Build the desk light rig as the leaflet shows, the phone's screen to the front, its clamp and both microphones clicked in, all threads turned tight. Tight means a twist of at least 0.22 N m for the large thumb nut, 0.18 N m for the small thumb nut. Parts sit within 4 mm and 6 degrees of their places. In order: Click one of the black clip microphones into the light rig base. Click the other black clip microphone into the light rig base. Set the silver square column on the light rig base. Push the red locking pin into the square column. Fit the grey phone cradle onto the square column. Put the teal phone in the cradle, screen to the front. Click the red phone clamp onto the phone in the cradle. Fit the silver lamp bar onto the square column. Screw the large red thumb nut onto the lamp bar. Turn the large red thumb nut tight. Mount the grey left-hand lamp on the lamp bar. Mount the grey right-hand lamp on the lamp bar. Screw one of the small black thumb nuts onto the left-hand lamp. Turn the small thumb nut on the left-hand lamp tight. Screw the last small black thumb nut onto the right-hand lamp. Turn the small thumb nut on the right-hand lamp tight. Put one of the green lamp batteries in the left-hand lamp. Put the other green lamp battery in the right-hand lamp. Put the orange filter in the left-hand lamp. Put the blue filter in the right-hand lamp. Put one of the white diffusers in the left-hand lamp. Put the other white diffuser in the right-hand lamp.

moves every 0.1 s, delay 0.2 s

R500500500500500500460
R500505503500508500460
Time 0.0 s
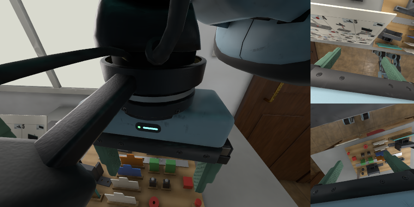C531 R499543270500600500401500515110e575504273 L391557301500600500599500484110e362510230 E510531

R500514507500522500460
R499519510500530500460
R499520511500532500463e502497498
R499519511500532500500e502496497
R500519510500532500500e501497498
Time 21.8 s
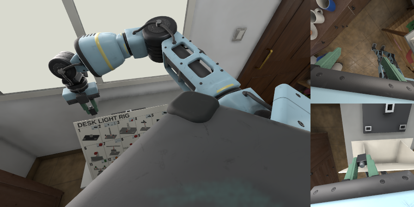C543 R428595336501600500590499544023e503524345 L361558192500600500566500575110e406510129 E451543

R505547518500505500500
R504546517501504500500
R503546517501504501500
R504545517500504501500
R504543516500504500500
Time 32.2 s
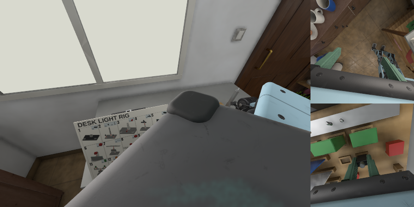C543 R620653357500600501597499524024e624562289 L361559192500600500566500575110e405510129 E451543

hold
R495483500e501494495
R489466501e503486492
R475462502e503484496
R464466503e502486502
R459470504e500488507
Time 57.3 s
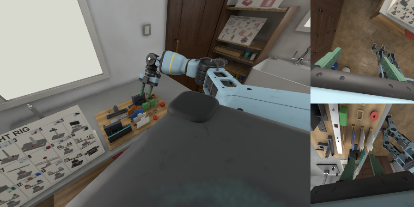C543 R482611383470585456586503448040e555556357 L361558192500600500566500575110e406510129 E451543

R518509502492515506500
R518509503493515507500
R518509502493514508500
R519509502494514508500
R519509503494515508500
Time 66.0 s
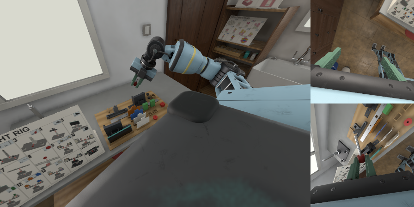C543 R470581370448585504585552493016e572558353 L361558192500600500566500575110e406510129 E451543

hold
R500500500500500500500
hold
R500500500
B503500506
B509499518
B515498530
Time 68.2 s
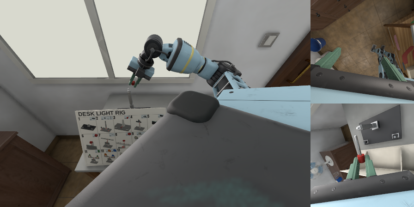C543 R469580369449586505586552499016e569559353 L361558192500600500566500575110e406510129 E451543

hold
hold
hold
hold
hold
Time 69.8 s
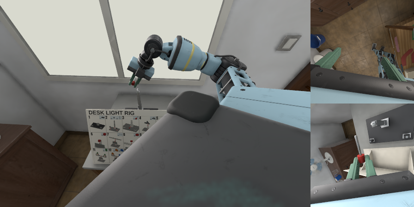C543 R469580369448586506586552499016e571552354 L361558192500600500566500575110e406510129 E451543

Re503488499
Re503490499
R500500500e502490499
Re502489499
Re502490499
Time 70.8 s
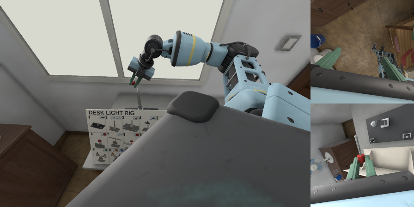C543 R469580369449586506586552499016e573540353 L361558192500600500566500575110e406510129 E451543

Re501488498
Re501488498
Re500487498
R500500500e500488498
Re501491498
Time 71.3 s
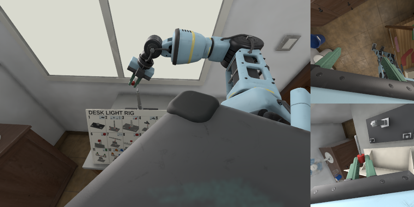C543 R469580370449586506586552499016e573534352 L361559192500600500566500575110e405510130 E451543

hold
hold
hold
R501515498499500500500e503510501
R503531497e502520503
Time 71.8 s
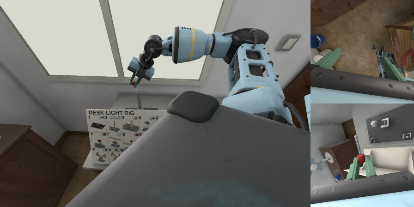C543 R469580370449586506586552499016e573530351 L361558192500600500566500575110e405510129 E451543

R503539498e501520503
R502540498
R500538498
R501540499
R501540500
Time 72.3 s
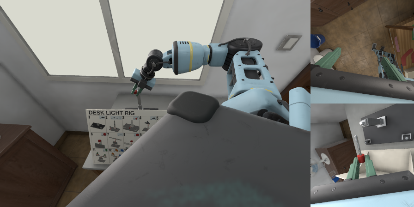C543 R470595368449586505586552499016e574537352 L361558192500600500566500575110e406510129 E451543

R500540500
R501540499e493516503
R501540499e493518503
R501540500
R500540500
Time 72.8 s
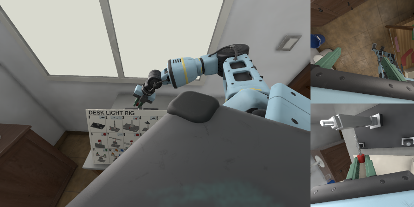C543 R470618368449586505586551499016e570544354 L361558192500600500566500575110e406510129 E451543

R500536500
R501533499
R501527500
R500520500
R500514500e497509500
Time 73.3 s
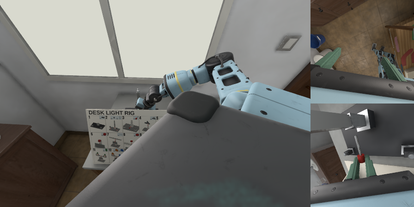C543 R470639368448586505586552498016e564551356 L361558192500600500566500575110e406510129 E451543

R500509500
R501504500
R501501500
hold
hold
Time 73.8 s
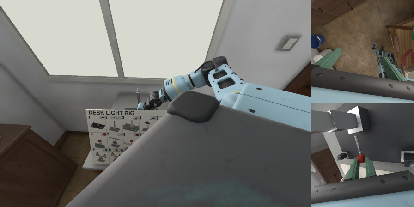C543 R470646368448585505586552498016e561555356 L361558192500600500566500575110e406510129 E451543

R499508501501501499500
R498514502
R498512503501501500500
R499507505
R500503505501500500500
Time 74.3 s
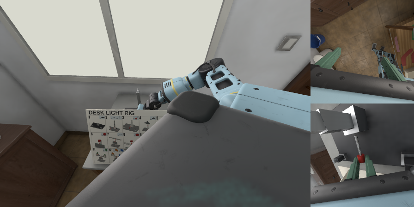C543 R470650369449586507586551498016e560556356 L361558192500600500566500575110e406510129 E451543

R500500506
hold
hold
hold
hold
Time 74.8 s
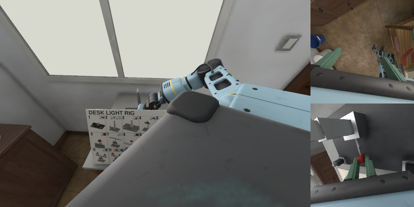C543 R469651371449586508586551498016e558557357 L361558192500600500566500575110e406510129 E451543

hold
hold
R501500500
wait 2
R501500509500501500500
R502500518
R502500521
R501500519
R501500514
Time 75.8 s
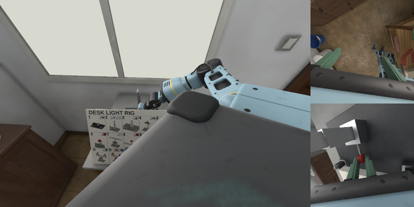C543 R470651375449586508586551498016e558557357 L361558192500600500566500575110e406510129 E451543

R502500509
R502500505
hold
hold
R501500501500501499514
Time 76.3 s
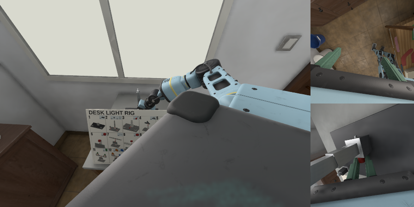C543 R470651381449585508586552498016e557557357 L361558192500600500566500575110e406510129 E451543

hold
R501500501500500500500
hold
hold
hold
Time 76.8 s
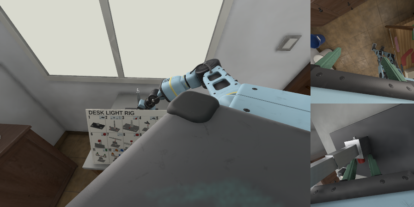C543 R470651381449586508586551498030e556557357 L361558192500600500566500575110e406510129 E451543

hold
R507486492
R513471485
R512459487e529480494
R512456492500500499500e527481493
R525466493499501496500
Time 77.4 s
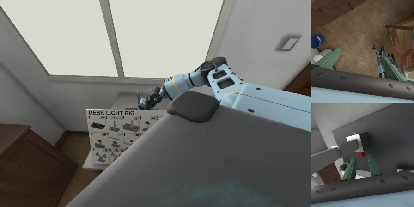C543 R473645378449586508586551498030e563554356 L361558192500600500566500575110e406510129 E451543

R541482490498501493500
R550491489498501491500
R553497488498501491500
R554500487498502491500
R554500488498502491520
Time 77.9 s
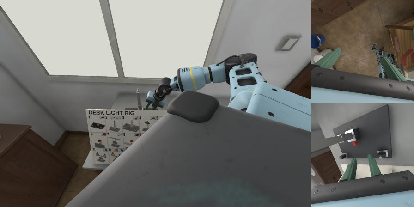C543 R490629373457590508590543496030e582549349 L361558192500600500566500575110e405510129 E451543

R555500488497501490500
R555500488497501490500e533507471
R555500488498502491500
R554500488498502491500
R555499487497502490500
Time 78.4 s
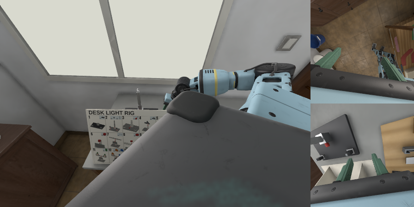C543 R520629367474596505596527491050e602552334 L361558192500600500566500575110e406510129 E451543

R555499487497501490500e523503466
R554499488497501491500e520501467
R551499489497502491500e517497470
R541499491498501493500e512497476
R530500493499501495500e508498482
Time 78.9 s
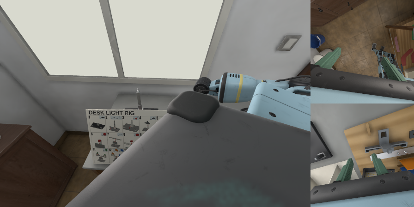C543 R551628360491600502599510488050e616553315 L361558192500600500566500575110e406510129 E451543

R520500496499501496500e505498489
R512500498
R506500499
R502500500500500499500
hold
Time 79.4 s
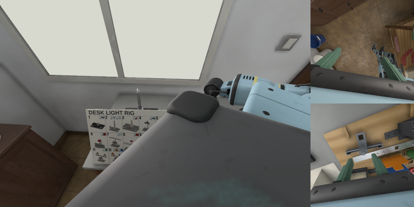C543 R566628357499600499599501486050e621552306 L361558192500600500566500575110e405510129 E451543

R499500500
R499502500
R500511501501499500500
R500521501
R500525501
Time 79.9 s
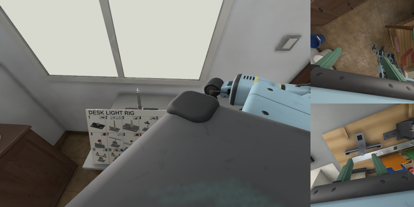C543 R566628357500600499599500486050e620551306 L361558192500600500566500575110e406510129 E451543

R500523500e496504508
R500519500e497505506
R500516500501500500500
R500512500
R500508499
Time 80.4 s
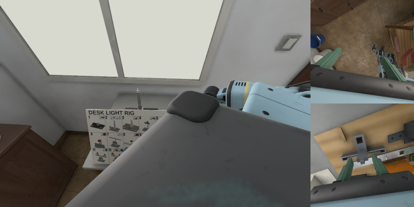C543 R566640357500600500599500487050e619553310 L361558192500600500566500575110e405510129 E451543

hold
R500501500
R500500500500500500460
R500500500500500500460
R500500500500500500460
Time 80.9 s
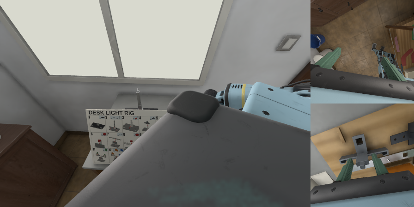C543 R566644357500600501599500487050e618553312 L361559192500600500566500575110e405510130 E451543

R500500500500500500470
hold
hold
R497482501
R491465502e503498493
R477463505500499500500e497500506
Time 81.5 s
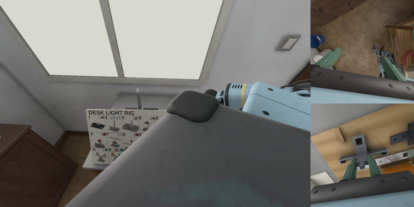C543 R566644357500600501599500486029e618553312 L361559192500600500566500575110e405510129 E451543

R463469508e488501523
R456472511499498500500e483499532
R456473511e479499534
R456472510500499500500e476499534
R456472509500499500500
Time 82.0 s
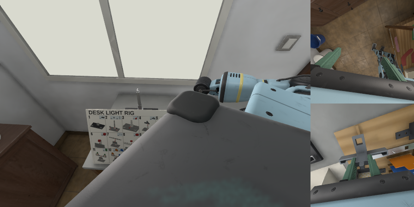C543 R552627360500600501599500488029e614552319 L361559192500600500566500575110e405510129 E451543

R456472510500498500500
R456473511
R456473510500499500500
R456472510500499501500
R456472510500498501500
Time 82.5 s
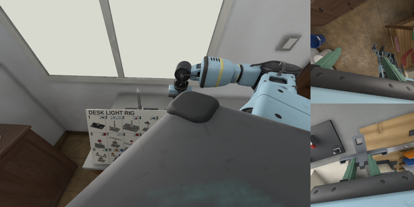C543 R527611365501600500600499491029e599549337 L361558192500600500566500575110e406510129 E451543

R456472510
R456473510500499500500e459484521
R456473510500499500500
R456472510501498500500
R456473510
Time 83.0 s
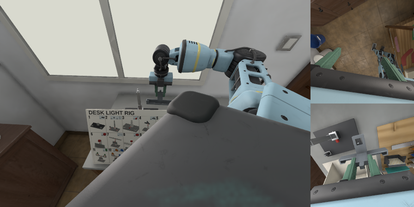C543 R503595370500600500600500493029e578543351 L361558192500600500566500575110e406510129 E451543

R455475510500499500500
R454480511500498500500
R453491511
R453499511501499501500
R462503509501499501500e461495499
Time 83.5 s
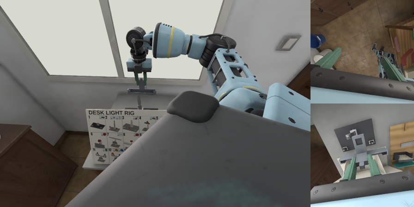C543 R478581376501600499600499497029e552535357 L361558192500600500566500575110e405510129 E451543

R473504506
R483503504
R490503503500499500500
hold
R499500500
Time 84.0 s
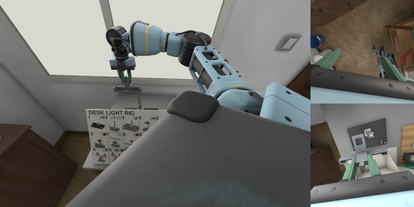C543 R459582380500600500600500498029e533533357 L361558192500600500566500575110e406510129 E451543

hold
hold
R509501500
R517502499
R521502499501500500500
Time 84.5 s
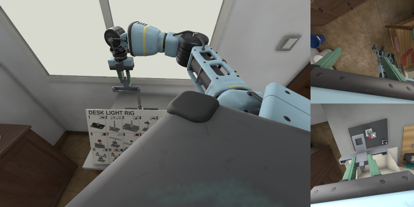C543 R458583380500600500600500499029e531533357 L361558192500600500566500575110e406510129 E451543

R521502499
R520503498
R518504498
R511509499500499500500
R503515500
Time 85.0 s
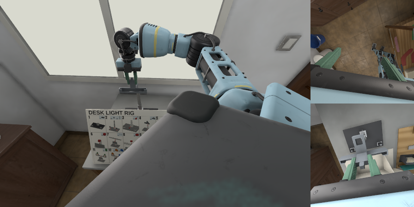C543 R468584379500600501600500499029e542534358 L361558192500600500566500575110e405510129 E451543

R500517500
R500514500
R500510500
R500507500
hold
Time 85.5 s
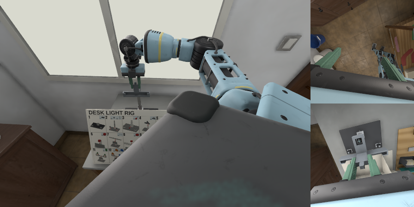C543 R471591379500600501600500500029e546538358 L361558192500600500566500575110e406510129 E451543

R500501500
hold
hold
R500510499
R500520499
R500523500
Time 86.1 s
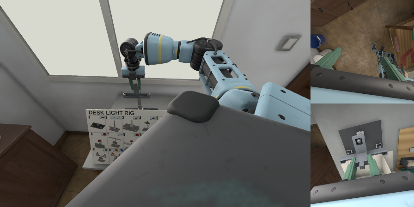C543 R471593379500600501600500500029e546538358 L361558192500600500566500575110e406510129 E451543

R500522501
R501523500
R500523499
R500522500e498505500
R500522500e497504500
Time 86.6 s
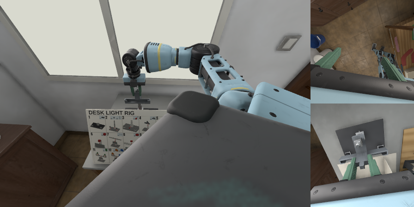C543 R471605379500600501600500500029e545543358 L361558192500600500566500575110e406510129 E451543

R500520500
R501519500
R501514500
R500509500
hold
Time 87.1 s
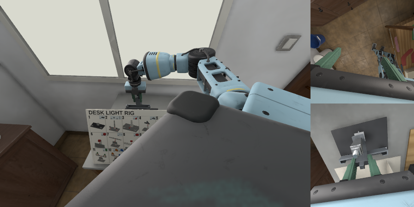C543 R471617379500600501600500500029e544547359 L361559192500600500566500575110e405510129 E451543

hold
hold
R500501500500500500513
hold
hold
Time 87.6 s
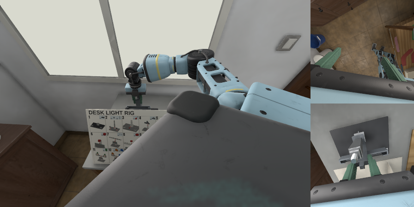C543 R471619379500600501600500500029e544548359 L361559192500600500566500575110e405510130 E451543

hold
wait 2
R500485500
R500469500
R500460500
R500460500
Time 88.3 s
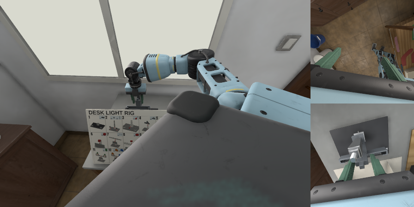C543 R471617379500600501600500500042e544547358 L361558192500600500566500575110e405510129 E451543

R499461500
R499464500
R500472500
R500480500
R500487500
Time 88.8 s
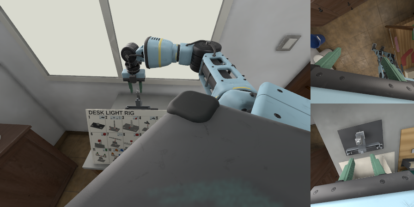C543 R471596379500600501600500500042e546540358 L361559192500600500566500575110e405510129 E451543

R500491500
hold
hold
R500500500
hold
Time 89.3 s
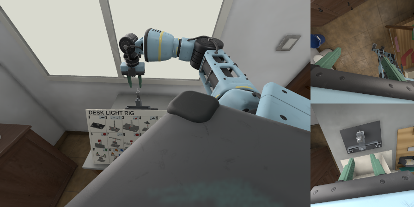C543 R471588379500600501600500500042e546537358 L361559192500600500566500575110e405510129 E451543

hold
B499503500
B498509500
B497516500
B496522500
B494526500
B493530500
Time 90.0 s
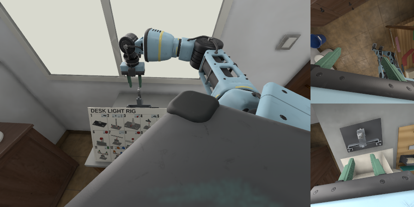C543 R471589379500600501600500500042e546537359 L361558192500600500566501575110e406510130 E451543

B493532499
B493533499
R499500500 B493534500
B493533500
B494531500
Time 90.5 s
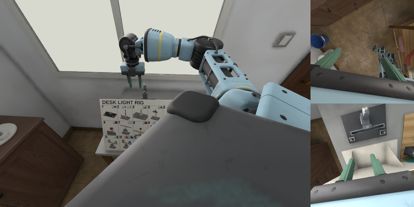C543 R471588379500600501600500500042e546537360 L361558192500600500566500575110e406510131 E451543

B495527500
B495522500
B496517500
B497511500
B499505500
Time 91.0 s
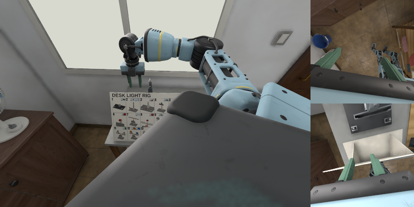C543 R471588379500600501600500500042e546537359 L361559192500600500566500575110e406510131 E451543

hold
hold
hold
hold
hold
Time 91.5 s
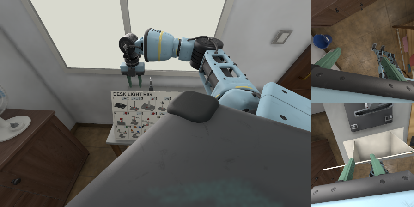C543 R471589379500600501600500500042e545537358 L361558192500600500566500575110e405510129 E451543

hold
hold
R517501494500507500484
R533501488500515500500
R541500486500518500500
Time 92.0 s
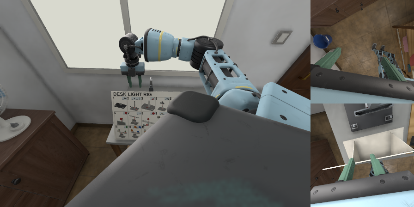C543 R472589379500600501600500498042e546537358 L361559192500600500566500575110e406510129 E451543

R542501485499518500500
R542502485499518500500
R542502485499518500500
R542501484500519500500
R542501484500519500500
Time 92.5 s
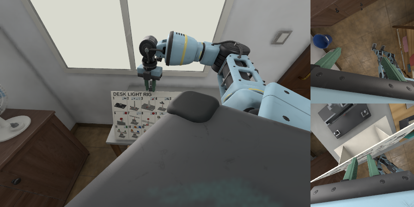C543 R494589371500600501594500465026e567540355 L361559192500600500566500575110e405510129 E451543

R542503485499518500500
R542505485499518500500
R542511485499518500500
R542518485499518499500
R542522485499518499500e536515468
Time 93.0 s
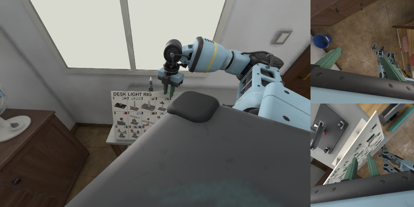C543 R518591363500600501575501434026e590546344 L361559192500600500566500575110e405510129 E451543

R542523485500519500500
R541526485500518500500
R541530485499517500500
R539532485500517500500e525510458
R539532485500518500500e522509457
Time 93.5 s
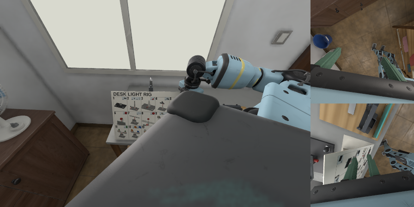C543 R541605355500600500548500412026e610553325 L361558192500600500566500575110e405510129 E451543

R539531485500518500500e519506456
R539531485500517500500e516504457
R539531485500517500500e512503459
R537530486500516500500e509503462
R530525488500513500500e505503471
